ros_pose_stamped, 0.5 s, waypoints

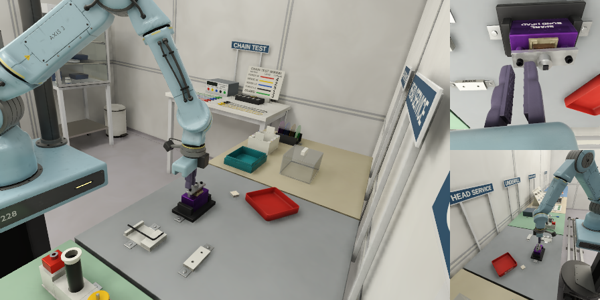R 429 304 105, 0 0 -100, -18 98 0, 12. Camera 824 -240 498, -44 81 -39, 85 51 10
pose: {position: {x: 0.4286, y: 0.3043, z: 0.1046}, orientation: {x: -0.088, y: 0.996, z: 0.000, w: 0.002}}
gripper: {position: 0.0122}

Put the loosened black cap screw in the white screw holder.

pose: {position: {x: 0.4350, y: 0.3009, z: 0.1038}, orientation: {x: 0.476, y: 0.880, z: 0.001, w: 0.002}}
